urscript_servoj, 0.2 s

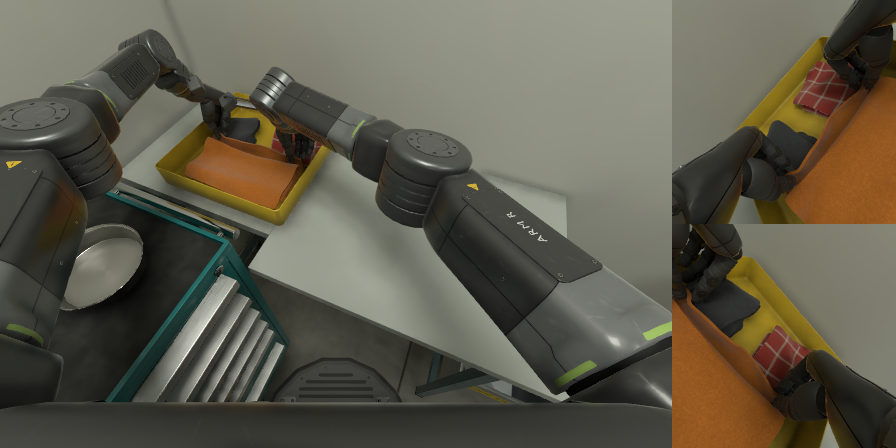R joints 79 -18 -82 29 50 -69 60, 614 112 35, -14 2 -99, 98 -13 -14, 0, tips 15 39 125, 21 52 126, 4 50 125, -13 47 122, -27 50 109. L joints 86 21 -97 20 116 -61 -44, 679 296 56, -13 10 -99, -79 59 16, 0, tips 15 -35 126, 21 -51 126, 4 -50 126, -13 -47 122, -28 -49 109. Torso joints 333. Base. Head 0 55. Camera 74 3 532, 56 0 -83, 0 -100 0
servoj([1.3802, -0.3151, -1.4399, 0.5096, 0.8689, -1.2123, 1.0485]) # right
rq_move(255) # right
set_thumb([0.015, 0.039, 0.125]) # right
set_index([0.021, 0.052, 0.126]) # right
set_middle([0.004, 0.050, 0.125]) # right
set_ring([-0.013, 0.047, 0.122]) # right
set_little([-0.027, 0.050, 0.109]) # right
servoj([1.5013, 0.3654, -1.6994, 0.3437, 2.0247, -1.0667, -0.7694]) # left
rq_move(254) # left
set_thumb([0.015, -0.035, 0.126]) # left
set_index([0.021, -0.051, 0.126]) # left
set_middle([0.004, -0.050, 0.126]) # left
set_ring([-0.013, -0.047, 0.122]) # left
set_little([-0.028, -0.049, 0.109]) # left
set_torso([0.333])
set_base([0.000, 0.000, 0.0000])
set_head([0.0011, 0.9603])

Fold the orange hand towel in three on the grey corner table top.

servoj([1.3833, -0.3088, -1.4379, 0.5218, 0.8693, -1.2192, 1.0506]) # right
rq_move(254) # right
set_thumb([0.017, 0.065, 0.115]) # right
set_index([0.020, 0.036, 0.120]) # right
set_middle([0.004, 0.044, 0.122]) # right
set_little([-0.027, 0.049, 0.109]) # right
servoj([1.5029, 0.3562, -1.6956, 0.3209, 2.0269, -1.0759, -0.7805]) # left
rq_move(255) # left
set_thumb([0.017, -0.056, 0.119]) # left
set_index([0.019, -0.038, 0.121]) # left
set_middle([0.005, -0.044, 0.123]) # left
set_base([0.000, 0.000, 0.0002])
